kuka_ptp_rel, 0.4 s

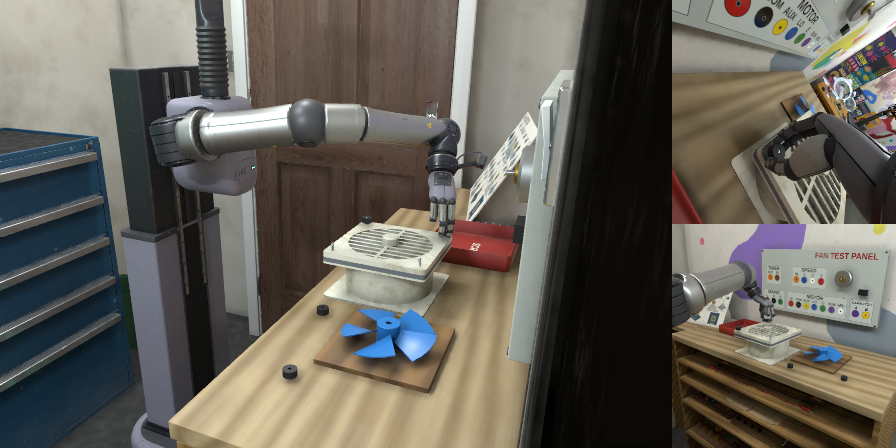R joints 102 -6 65 45 -95 -101 121, 601 -8 108, 0 -1 -100, 25 -97 1, 17, tips 13 25 105, 20 54 106, 5 54 106, -8 34 55. Torso joints 701. Base. Camera 803 -1007 463, -38 86 -33, 91 41 0

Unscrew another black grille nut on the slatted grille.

PTP_REL {A1 5.55, A2 17.24, A3 0.06, A4 28.45, A5 -10.13, A6 23.60, A7 -24.44}
GRIP(0.7)
SET_thumb({thumb_x 0.2, thumb_y 7.0, thumb_z -3.2})
SET_index({index_x -1.0, index_y -2.9, index_z -1.1})
SET_middle({middle_x 0.0, middle_y -2.2, middle_z -0.9})
SET_ring({ring_x 0.0, ring_y 0.1, ring_z -3.8})
